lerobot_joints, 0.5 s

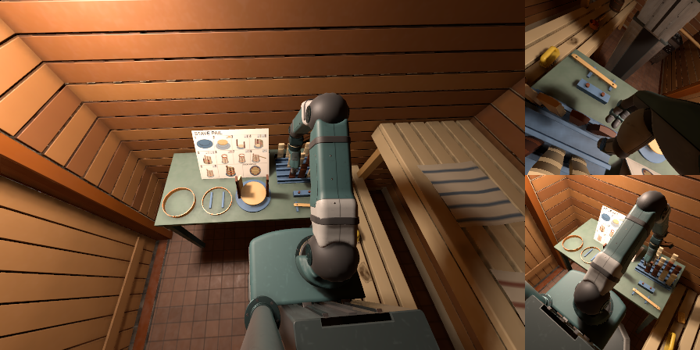R joints 3 55 90 50 -170, 557 -47 950, 35 -12 -93, -91 18 -37, 30, tips 15 25 124, 24 70 125, 6 70 125. Torso joints 807. Base. Head -4 58. Camera 9 168 1744, 53 -4 -85, -7 -100 0
{"j1.pos": 3.1, "j2.pos": 54.9, "j3.pos": 90.5, "j4.pos": 50.2, "j5.pos": -170.3, "grip.pos": 31, "thumb_x.pos": 15.4, "thumb_y.pos": 24.7, "thumb_z.pos": 124.4, "index_x.pos": 23.6, "index_y.pos": 69.5, "index_z.pos": 125.1, "middle_x.pos": 6.1, "middle_y.pos": 69.5, "middle_z.pos": 125.5, "t1.pos": 806.6, "forward.pos": 0.0, "left.pos": 0.0, "turn_left.pos": 0.0, "pan.pos": -3.9, "tilt.pos": 57.9}

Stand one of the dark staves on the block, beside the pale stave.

{"j1.pos": 3.1, "j2.pos": 56.6, "j3.pos": 89.8, "j4.pos": 49.1, "j5.pos": -170.3, "grip.pos": 26, "thumb_x.pos": 15.4, "thumb_y.pos": 29.7, "thumb_z.pos": 124.4, "index_x.pos": 23.6, "index_y.pos": 65.5, "index_z.pos": 125.1, "middle_x.pos": 6.1, "middle_y.pos": 64.5, "middle_z.pos": 125.5, "t1.pos": 806.7, "forward.pos": 0.0, "left.pos": 0.0, "turn_left.pos": 0.0, "pan.pos": -3.9, "tilt.pos": 57.9}
